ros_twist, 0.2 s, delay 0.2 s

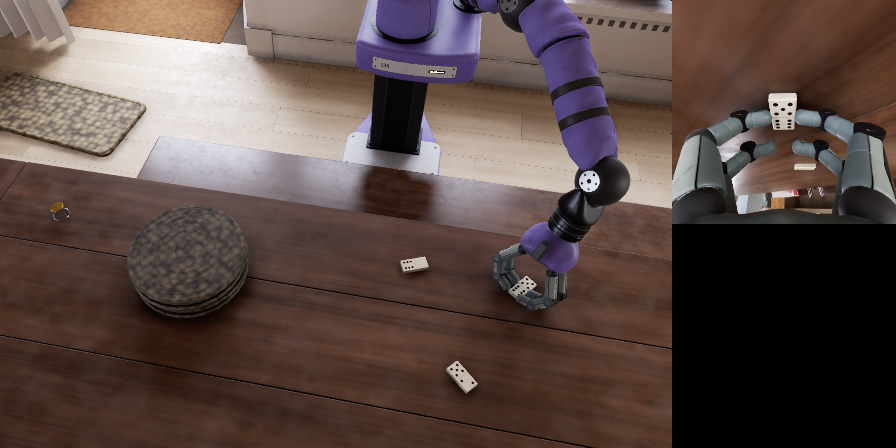R 717 280 7, 34 -28 -90, 65 76 0, 21, tips 18 -19 130, 18 18 130, -18 16 129, -18 -16 129. Camera 1247 54 855, -59 -11 -80, -19 98 0

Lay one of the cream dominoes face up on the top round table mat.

twist: {linear: {x: 0.006, y: -0.131, z: 0.086}, angular: {x: 0.00, y: 0.00, z: 0.08}}
gripper: {position: 0.006}
thumb: {thumb_x: 0.000, thumb_y: 0.005, thumb_z: -0.001}
index: {index_x: 0.000, index_y: -0.006, index_z: 0.001}
middle: {middle_x: 0.000, middle_y: 0.000, middle_z: 0.000}
ring: {ring_x: 0.000, ring_y: 0.000, ring_z: 0.000}
